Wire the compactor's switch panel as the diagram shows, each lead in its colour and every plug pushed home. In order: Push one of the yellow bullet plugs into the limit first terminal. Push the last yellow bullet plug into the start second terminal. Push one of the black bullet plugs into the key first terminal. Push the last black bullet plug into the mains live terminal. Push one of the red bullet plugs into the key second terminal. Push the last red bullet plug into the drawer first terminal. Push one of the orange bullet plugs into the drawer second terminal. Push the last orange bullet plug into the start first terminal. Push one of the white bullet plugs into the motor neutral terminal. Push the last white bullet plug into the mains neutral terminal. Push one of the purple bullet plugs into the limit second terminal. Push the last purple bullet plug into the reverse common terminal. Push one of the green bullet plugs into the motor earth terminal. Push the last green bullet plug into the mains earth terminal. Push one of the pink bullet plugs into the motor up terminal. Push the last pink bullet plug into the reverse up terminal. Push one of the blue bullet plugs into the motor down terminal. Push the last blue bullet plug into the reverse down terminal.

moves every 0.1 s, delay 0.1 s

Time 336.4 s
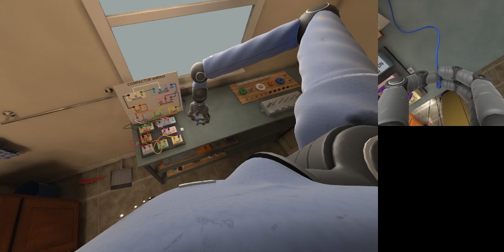C559 R516688378504600500592496461000t500486660i515503658m485511661e609555383 E481558

R494471526504540500500
R496476521503540501500
R498482515501540501500t500517489i500492496m500484492
R499488509499540502500e509500496
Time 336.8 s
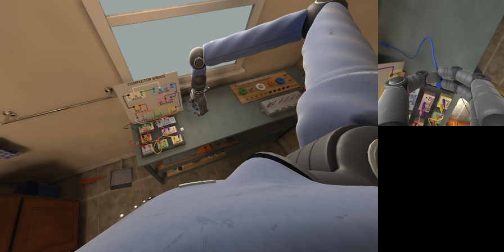C559 R514677389504600502555500416000t500486660i515503658m485511661e610549383 E481558

R499491507498540502500t500518488i500491495m500483491e509500496
R500491506498539502500t500519487i500491494m500482490
R500491506497540501500
R500491506496540501500t500520486i500490494m500481490
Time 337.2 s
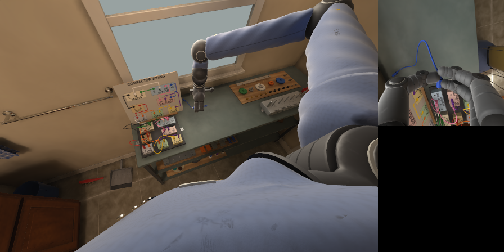C559 R514673392500600497499497400000t500487661i515502658m485511661e613549381 E481558

R500492505496540501500e509503496
R500492505496539500500
R500491506495540499500t500521484i500489492m500480488e504489499
R500491506494540499500
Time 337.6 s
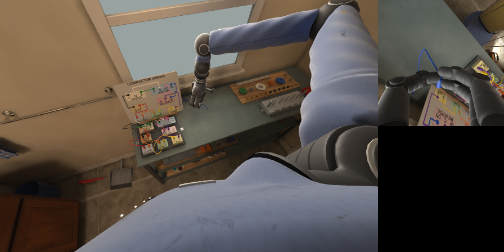C559 R514670395496600491443491419000t500487661i515502658m485511662e617550380 E481558

R500491506495540498500t500522484i500488492m500479488e506497498
R501492505494540497500
R500491506494539497500t500523482m500478487
R500492505493539497500i500487491
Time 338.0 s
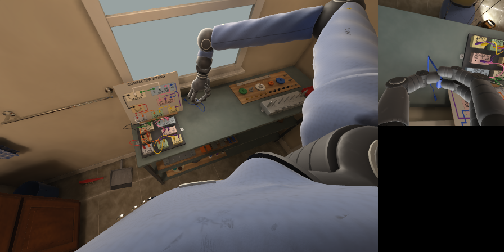C559 R515667398493599486407488466000t500487661i515502658m485511662e619548379 E481558

R500492505493539496500
R500490506492539495500
R501486506493537495500e502483500
R502481507494535496500e507480498
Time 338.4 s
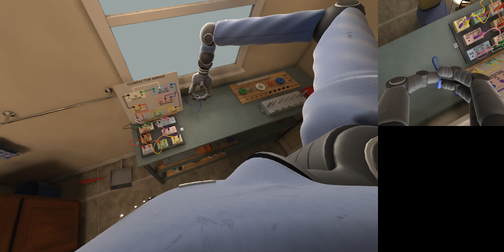C559 R515663401488597480403494524000t500487661i515502658m485511662e621551378 E481558

R503468507495532498500e515487492
R507459507496529499500
R508449508498526500500
R509443508499525501500
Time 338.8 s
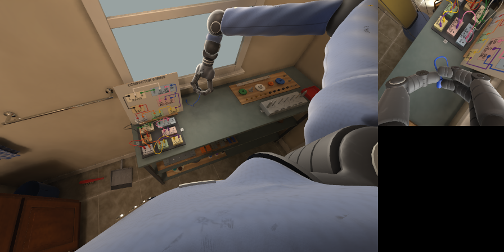C559 R517651405482596480424499565000t500487661i515502658m485511662e626545374 E481558

R510442508499524502500e526484481
R511446505498522503500e526488480
R518456497498520505500e536500472
R525468487499517507500
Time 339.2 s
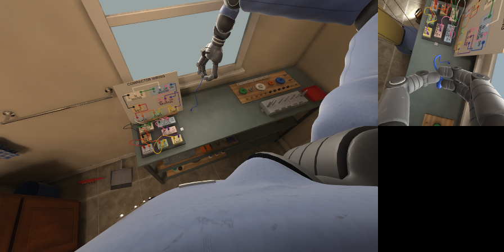C559 R521628409474595486448498586000t500487661i515502658m485511662e637537366 E481558

R528487479500514509500
R523503475500512512500
R507520479500511513500
R489533485500510513500
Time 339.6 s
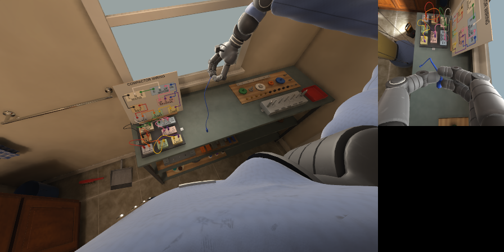C559 R531621402459591493470493595000t500487661i515502658m485511662e658542348 E481558

R474542492500509514500
R466547496500509514500
R464549496500510515500e504522494
R465549495500510515500e500523498
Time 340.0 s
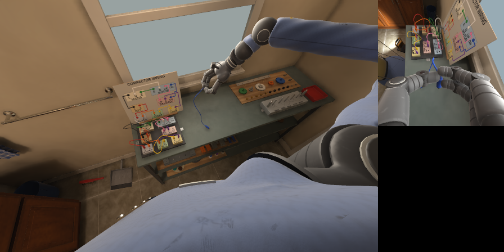C559 R522638399442581500485490598000t500487661i515502658m485511662e663551341 E481558

R465549495499509515500e496528502
R465549495499509516500e492529506
R463549495499509516500e489533508
R462547495499508516500e485538510
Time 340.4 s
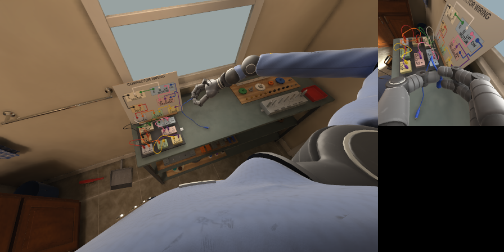C559 R505661397425566508503492600000t500487661i515502658m485511662e661561343 E481558

R457540491499507516500e482541511
R454534489498507515500e477543513
R451526486498506513500e474542514
R451520486499505511500e472539514
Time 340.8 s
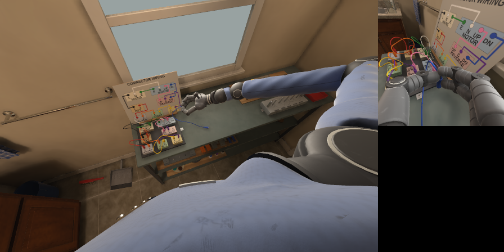C559 R489675395415551513513497599000t500487661i515502658m485511662e652578349 E481558

R457518490500504508500
R467518496500502504500
R478519502
R486521506
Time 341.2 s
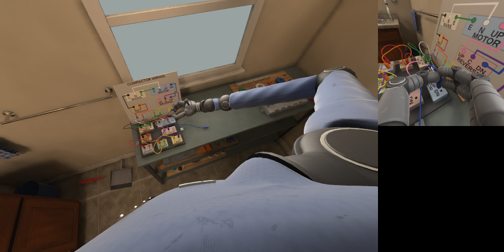C559 R471684392410541516518501598000t500487661i515502658m485511662e642592355 E481558

R491519508
R493517508e487509506
R495512506
R496507503
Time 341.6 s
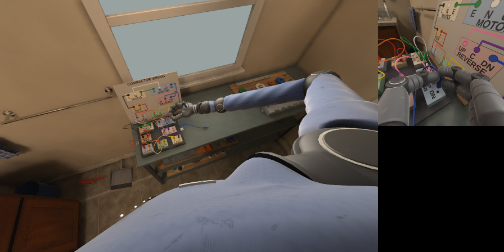C559 R467692396410541516518500598000t500487661i515502658m485511662e635598357 E481558

hold
R499500499
hold
hold
hold
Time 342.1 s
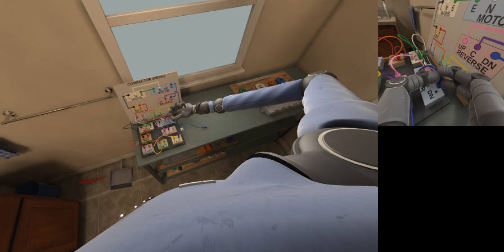C559 R467694397410541517518500598000t500487661i515502658m485511662e634599358 E481558

hold
hold
hold
hold
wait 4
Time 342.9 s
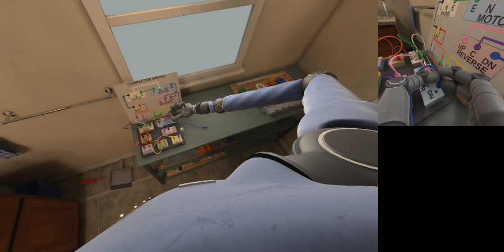C559 R467694397410541517518500598000t500487661i515502658m485510662e633599358 E481558

hold
hold
hold
hold
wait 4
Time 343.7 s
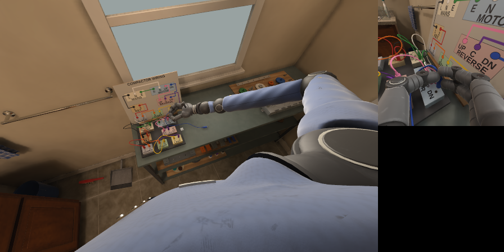C559 R467694397410541517518500598000t500487661i515502659m485510662e633599358 E481558

hold
hold
hold
hold
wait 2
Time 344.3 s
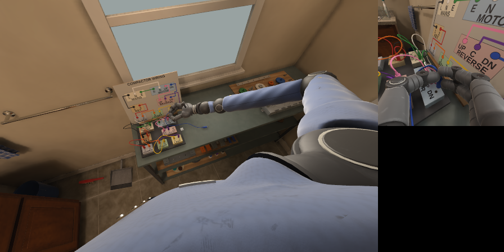C559 R467694397410541517518500598000t500487661i515502659m485510662e633599358 E481558

hold
hold
hold
hold
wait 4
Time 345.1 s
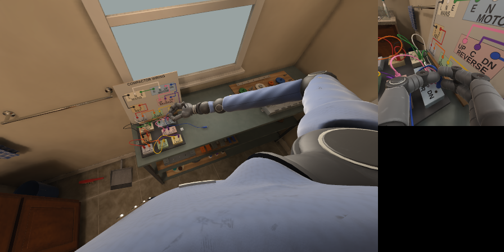C559 R467694397410541517518500598000t500487661i515502659m485510662e634599358 E481558

hold
hold
hold
hold
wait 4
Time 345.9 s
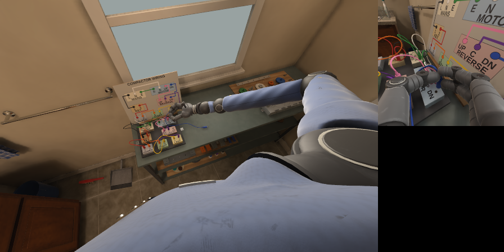C559 R467694397410541517518500598000t500487661i515502659m485510662e634599358 E481558

hold
hold
hold
hold
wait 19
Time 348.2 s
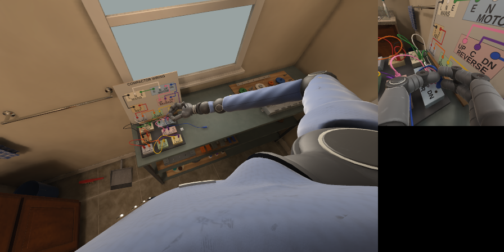C559 R467694397410541517518500598000t500487661i515502659m485510662e634599358 E481558

hold
hold
hold
hold
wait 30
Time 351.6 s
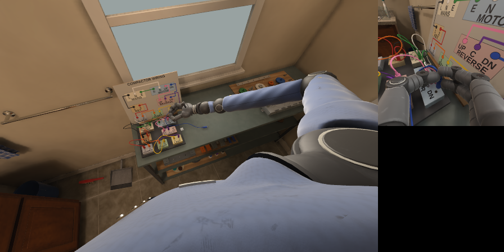C559 R467694397410541517518500598000t500487661i515502659m485510661e634599358 E481558

hold
hold
hold
hold
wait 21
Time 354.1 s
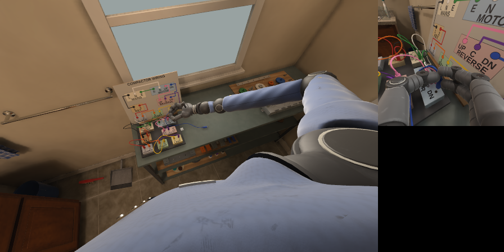C559 R467694397410541517518500598000t500487661i515502659m485510661e634599358 E481558

hold
hold
R500503496
R500508495
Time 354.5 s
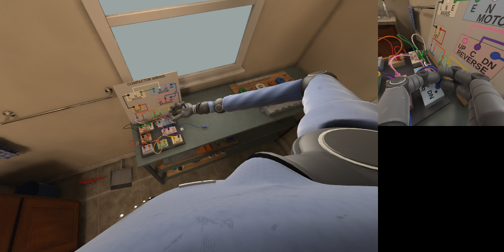C559 R467694397410541517518500598000t500487660i515502659m485510661e634599358 E481558

R499508496
R497505498
R497504499
R497504499
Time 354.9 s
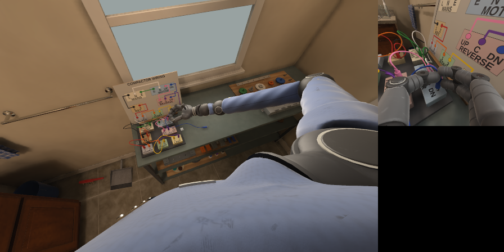C559 R466697396410541517518500598000t500487660i515502659m485510661e633601358 E481558

R499504499
R501505498
R504506495
R506507493
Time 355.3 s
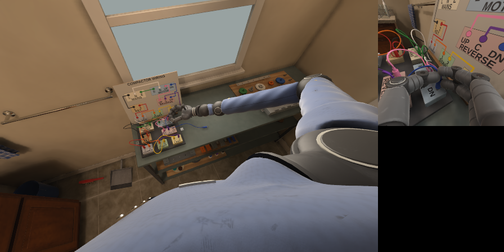C559 R466699396410540517518500598000t500487660i515502659m485510661e632602358 E481558

R507509492
R508511492
hold
R505508494
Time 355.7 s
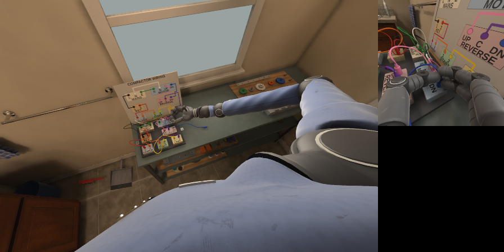C559 R468700395410539517518499598000t500488660i515502659m485511663e633603357 E481558

hold
hold
hold
hold
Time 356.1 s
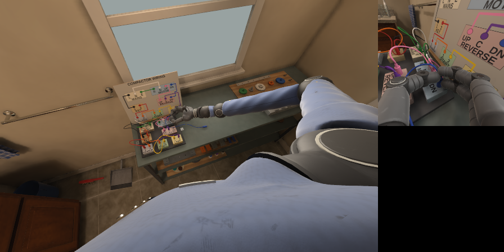C559 R468700395410539517518499598000t500488660i515503659m485511663e633603357 E481558

R505508494
R504507495t500521484i500488492m500479487e500498501
R502503497t500510491i500499496m500490492e499496503
R500500498t500495496i500514500m500506496
Rt500487500i500521502m500513498
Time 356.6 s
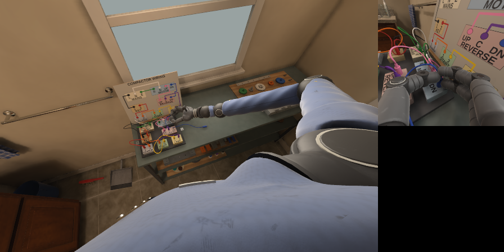C559 R468700395410539517518499598000t500487660i515503659m485511662e633603357 E481558

Rt500485501i500522503m500514499
Rt500490501i500512502m500510501
Rt500497499i500504500m500504500
hold
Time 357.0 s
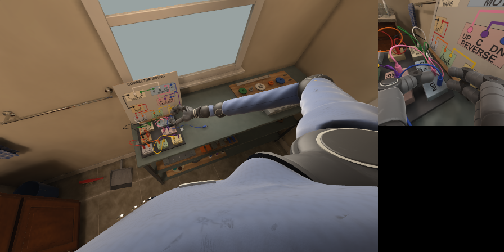C559 R468701395410541517518500598028t500474659i515524660m485524660e632602357 E481558

Rt500501500
Rm500499500
hold
R501496499
R504492498
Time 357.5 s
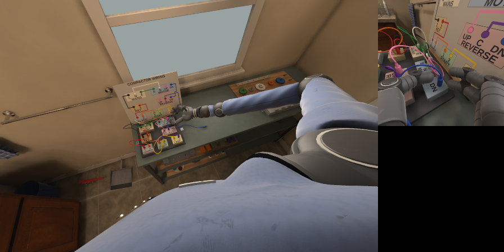C559 R468701395410541517518500598028t500474659i515525660m485524660e633602357 E481558

R508485498
R511477497
R514467496500500499500
R516461495500499497500e522470495
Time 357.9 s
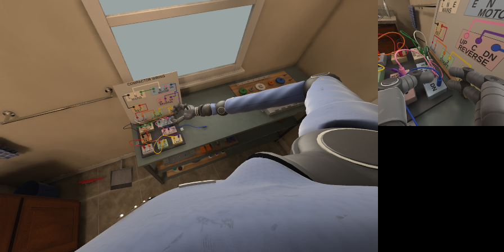C559 R471695394410541517519500598027t500474659i515525660m485524660e637598355 E481558

R520463495501498491500e522462497
R524473493501497484500e518461499
R531486490501496475500e511459504
R536498489501495468500
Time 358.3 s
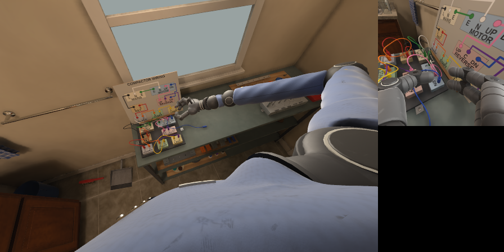C559 R480681392416552516517497599027t500474659i515525660m485524660e646584354 E481558

R540505489500493465500
R543510489499492463500
R545513489499492462500e462473536
R546515489498491462500e452476541
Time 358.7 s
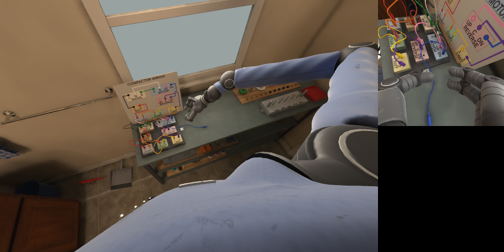C559 R498684388447584511505490599027t500474659i515525660m485524660e643570360 E481558

R544517489497491464500e444483541
R540520490496492467500
R531524492497494474500
R521529494497496482500
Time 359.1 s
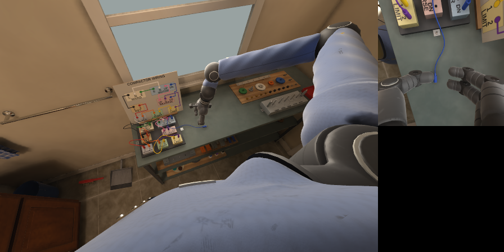C559 R518692383491600504489495599027t500474659i515525660m485524660e625563375 E481558

R511531496498498490500
R504531497
R500525498e489515502
R499517499501500499500e493508502
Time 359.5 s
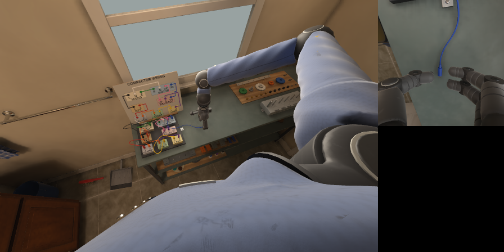C559 R525705381508600501484500599027t500474659i515525660m485524660e614569379 E481558

R499508499
hold
hold
hold
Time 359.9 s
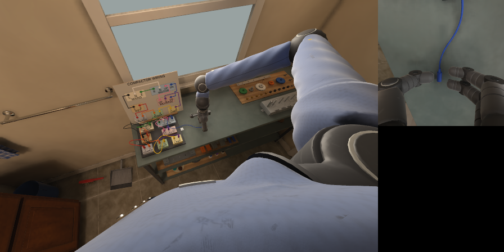C559 R525710381508600501484500599027t500474659i515525660m485524660e612571380 E481558

R499500499t500501500i500499500
R499504497t500505500i500495500m500495500
R498508496
R499512497t500504500i500495500m500495500
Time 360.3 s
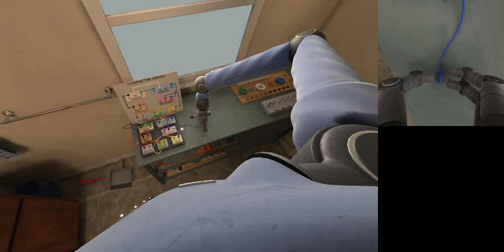C559 R525711381508600501484500599025t500476659i515523660m485523660e611572380 E481558

R499513498500499500500t500503500i500495500m500495500
R500508498t500503500i500495500m500495500
Rt500503500i500495500m500495500
R500499499t500504500i500496501m500495500
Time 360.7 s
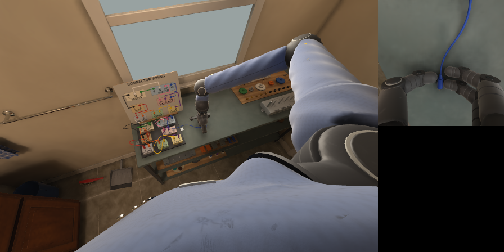C559 R524716381508600501484500599013t500481659i515517660m485516660e610575380 E481558

Rt500504500i500496501m500495500
Rt500504499i500496500m500495500
Rt500499499i500495500m500501500
Ri500495500m500501499
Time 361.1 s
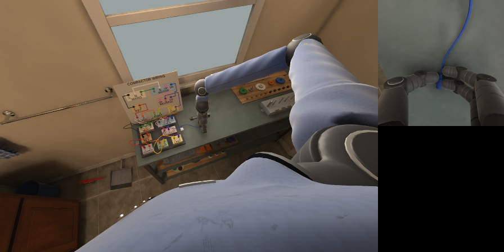C559 R524716381508600501484500599005t500484659i515512660m485512661e610575380 E481558

Rt500504498i500499499m500496498
Ri500500499
Rt500504499
hold
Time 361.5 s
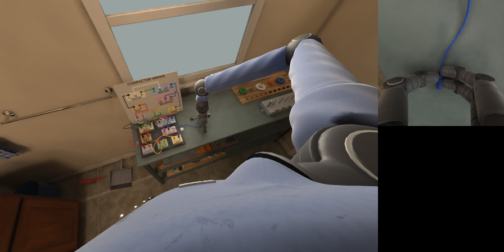C559 R524716381508600501484500599003t500485658i515509659m485512660e610575380 E481558

hold
hold
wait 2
R499495499
R499490499
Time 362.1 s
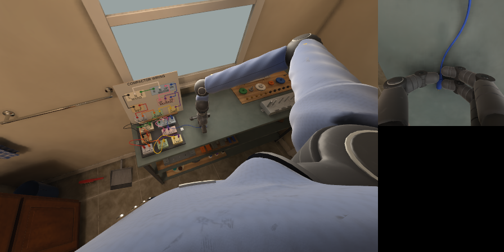C559 R524716381508600501484500599003t500485658i515509659m485512660e610575380 E481558

R498482498500500501500
R496475498500500503500t500504498i500498499m500496498e511486497
R491466498498500508500m500495498
R486460497496499514500t500505497
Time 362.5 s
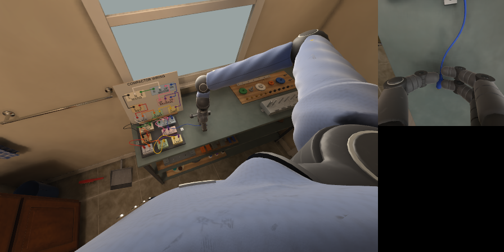C559 R524710380506600501483500599003t500485659i515509659m485511660e613572379 E481558

R479456496494499521500t500506497i500498499m500494498
R473452496493499527500i500497499e555488467
R470450497493498530500t500507497m500493497e556490463
R468452496493498531500t500507496i500496498e550496463
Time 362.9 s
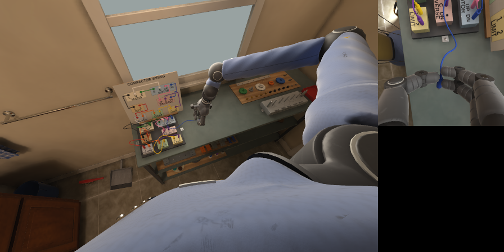C559 R513689379474596493481502598002t500485659i515508659m485512661e631565370 E481558

R463461496493498532500t500508495m500492496e540505467
R458472495493498533500e526515475
R453487495494499533500e513527483
R449500494494499532500t500509495i500496498m500490496e500536492
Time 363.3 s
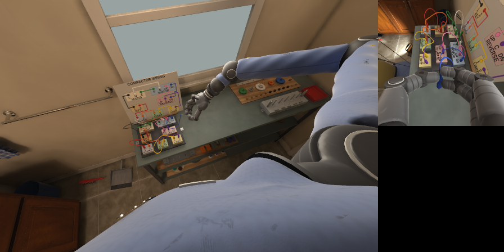C559 R495674378436575483477503597001t500486659i515507658m485511661e645566359 E481558

R449510494495499529500e489542499
R453515494496500523500t500510494i500495498m500490495e482543503
R463519494498501516500t500511493i500495497m500489494e481537504
R473521495499501510500
